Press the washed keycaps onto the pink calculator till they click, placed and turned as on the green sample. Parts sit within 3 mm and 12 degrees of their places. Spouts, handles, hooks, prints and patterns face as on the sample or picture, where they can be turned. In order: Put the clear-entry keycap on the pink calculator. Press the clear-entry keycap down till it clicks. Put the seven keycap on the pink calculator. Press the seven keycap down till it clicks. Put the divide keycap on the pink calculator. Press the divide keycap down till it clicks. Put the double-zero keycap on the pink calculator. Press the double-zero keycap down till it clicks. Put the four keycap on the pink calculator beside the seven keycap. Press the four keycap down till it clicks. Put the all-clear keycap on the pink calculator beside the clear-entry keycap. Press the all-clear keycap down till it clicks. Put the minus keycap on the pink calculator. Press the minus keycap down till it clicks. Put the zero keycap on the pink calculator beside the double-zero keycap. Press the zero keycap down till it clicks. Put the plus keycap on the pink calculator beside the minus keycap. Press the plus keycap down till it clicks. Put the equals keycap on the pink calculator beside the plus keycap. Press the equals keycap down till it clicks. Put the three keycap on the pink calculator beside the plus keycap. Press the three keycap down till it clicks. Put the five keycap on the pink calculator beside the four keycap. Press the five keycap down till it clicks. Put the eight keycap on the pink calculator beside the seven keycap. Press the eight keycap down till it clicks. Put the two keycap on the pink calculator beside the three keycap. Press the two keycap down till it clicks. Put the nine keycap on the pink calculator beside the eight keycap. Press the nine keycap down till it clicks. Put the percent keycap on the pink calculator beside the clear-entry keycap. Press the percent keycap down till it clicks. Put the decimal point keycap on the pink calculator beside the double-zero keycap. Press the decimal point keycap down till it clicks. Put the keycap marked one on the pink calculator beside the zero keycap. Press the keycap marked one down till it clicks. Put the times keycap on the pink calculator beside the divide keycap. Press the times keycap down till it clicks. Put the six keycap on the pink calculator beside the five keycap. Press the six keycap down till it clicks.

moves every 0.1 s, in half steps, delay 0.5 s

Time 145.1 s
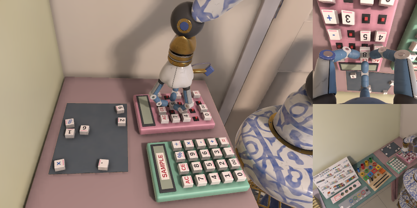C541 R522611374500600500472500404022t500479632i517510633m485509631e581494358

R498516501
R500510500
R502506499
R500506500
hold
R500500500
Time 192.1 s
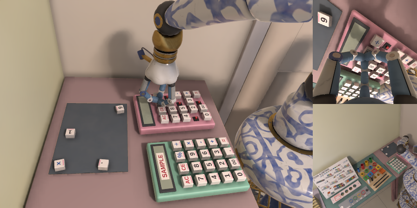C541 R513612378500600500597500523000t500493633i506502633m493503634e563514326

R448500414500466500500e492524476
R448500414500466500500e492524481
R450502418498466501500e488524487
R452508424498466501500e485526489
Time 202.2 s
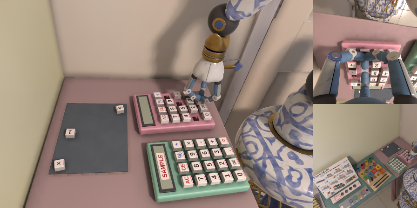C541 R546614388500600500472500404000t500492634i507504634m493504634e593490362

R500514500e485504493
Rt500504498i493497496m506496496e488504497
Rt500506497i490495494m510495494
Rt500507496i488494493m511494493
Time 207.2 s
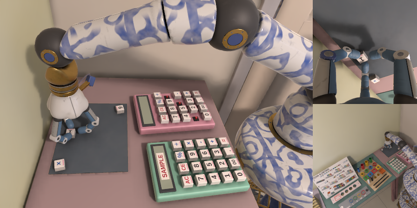C541 R458622351500600500559500419023t500479633i516509632m483510633e537538350

R500488500
R500472500m502496498
R506456501500502500500
R526446506500514500500
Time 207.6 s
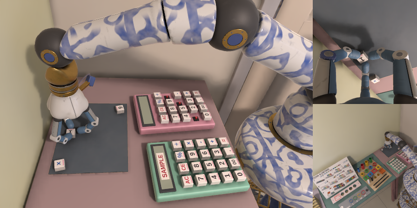C541 R458622351500600500559500419021t500480633i514508632m484511633e537538350

R551446510500526500500
R579464514500538500500
R596488517499548498500
R604498518499554498500
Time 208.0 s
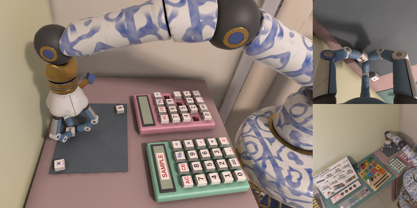C541 R458619351500600500559500419021t500480633i514508632m484511633e537537350

R606500520500554497500e568434485
R606498520500554497500
R604500518502554499500
R606500520502554499500
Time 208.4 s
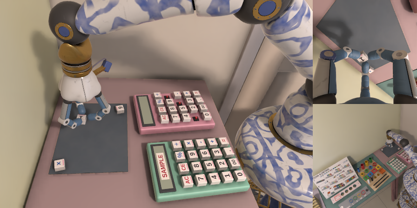C541 R469609353499600500543501410021t500480633i514508632m483511633e547522349

R607500519500554497500
R606500520500554497500
R604500521500554497500
R602498518500554497500
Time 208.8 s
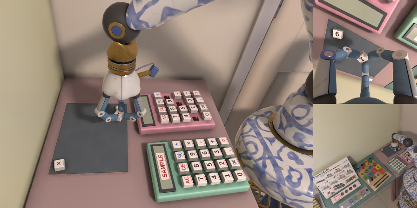C541 R491609358499600499504500400021t500480633i514508632m483511633e562506348

R596500517500552497500
R583502516500546497500
R567504514500536497500
R543506508500524497500
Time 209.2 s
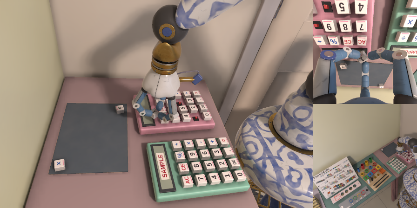C541 R514609362499600500464500407021t500480633i514508632m483511633e578496349

R525508504502512499500
R511506502502506499500
R504502502
hold
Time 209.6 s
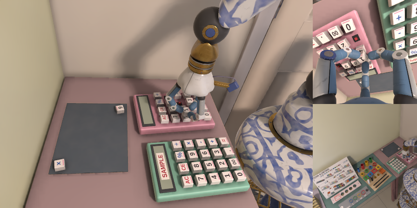C541 R535609366499600500432499427021t500480633i514508632m483511633e593490355

hold
R500510500500504500500
R500520500500506500500
R500518500500504500500
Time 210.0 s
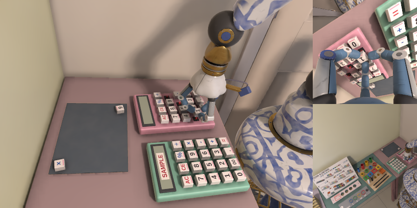C541 R542611367500600500423500436021t500480633i514508632m483511633e597489357

R501510502500502500500
R500506500
R500504500
R500502500
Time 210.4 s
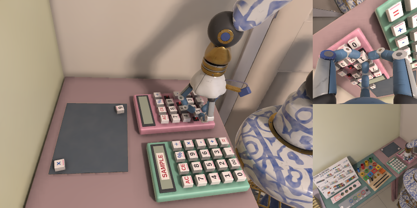C541 R542612368500600500422500437021t500480633i514508632m483511633e596489356

hold
hold
Rt500501499m501498499
Rt500501500m500500501
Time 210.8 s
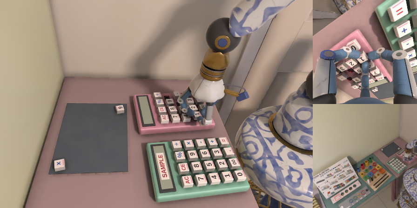C541 R542615368500600500421500439021t500480633i514508632m483511633e593490355

Rt500499500i501501500m499501500
Rt500498500i502501500m498501500
Rt500497500
Rt500499500i502501500m498501500
Rt500499500
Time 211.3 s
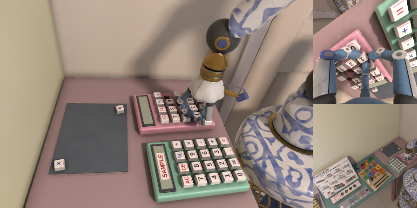C541 R542615368500600500421500439021t500480633i514508632m484511633e593490355

Rm498501500
R500496500
R500490500
R499490506t500506500i496498501m505496500
R497496512m509493500
R497502512
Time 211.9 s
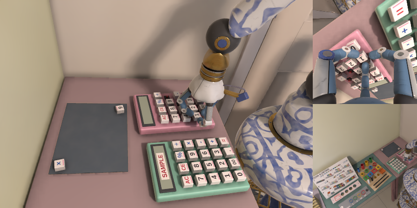C541 R542615368500600500421500439025t500478633i516509632m482512633e593490355

Rt500504500i496498500m505497500
Rt500504500
Rt500504500i495497500m503498500
Rt500505500i495497500m505497500
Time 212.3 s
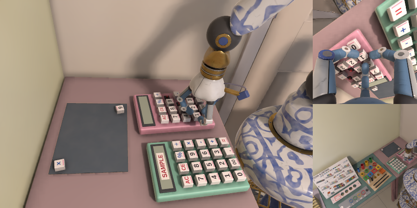C541 R542614368500600500421500439025t500479633i516509632m481512633e594490356

Rt500505500i495497500
Rt500505500i495497500m505497500
Rt500505499m504498499
R500502500t500501499i498499498m502499498
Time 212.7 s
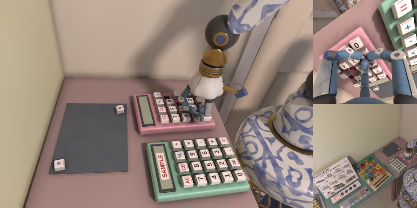C541 R542614370500600500421500439011t500485633i511507633m489507633e593490356

R500506500t500503498i495497496m505497496
R500508500
R500508500e490504490
R501512502t500505497i494497496m507497496
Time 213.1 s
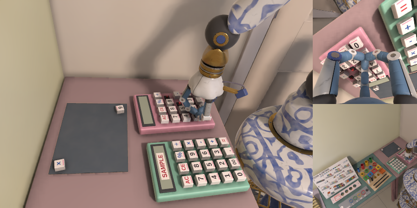C541 R542614370500600500421500439001t500491633i507504634m493504634e593490356

R501514502t500507495i490495493m510495493
R501512502t500508495i488494492m511494492
hold
hold
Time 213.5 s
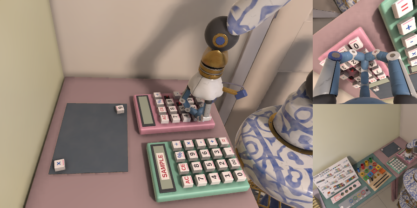C541 R542615370500600500421500439000t500492633i507503633m493503633e593490355

R495494496i489495493
R481478491
R455478478500504500500t500502497i495499495m505497495
R430488464500508500500t500491500i506505498m494503498
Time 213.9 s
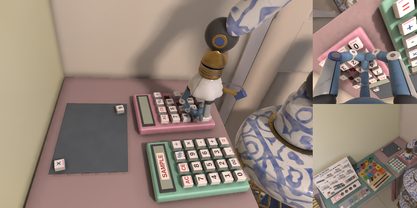C541 R541615370500600500421500439000t500492632i507502632m494504632e592490354

R415498458500510500500t500485500i514509500m486507500
R411500456500510500500t500485502i514509501m486508501
R411500456498508501500t500492500
R410500457498508501500
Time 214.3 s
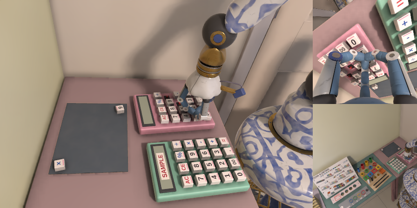C541 R538612368500600500421500439000t500492633i506502633m494504633e593490354

R410500457500510503500e445538461
R411500456500510503500
R411498456500508503500
R411498458500508503500
